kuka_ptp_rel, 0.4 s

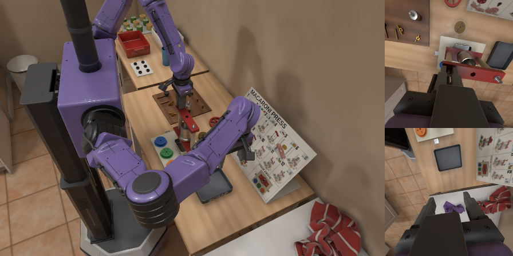R joints 142 66 46 116 -37 -105 -27, 439 -300 1108, -1 0 -100, 98 21 -1, 70. L joints 152 6 35 126 -22 -45 81, 362 77 1020, 0 0 -100, 20 -98 0, 14. Torso joints 814. Base. Camera 159 -769 1825, 20 64 -74, 97 -24 5

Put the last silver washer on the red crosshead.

L: PTP_REL {A1 -0.38, A2 -0.41, A3 -0.19, A4 -0.01, A5 -0.35, A6 0.68, A7 -0.05}
L: GRIP(12.6)
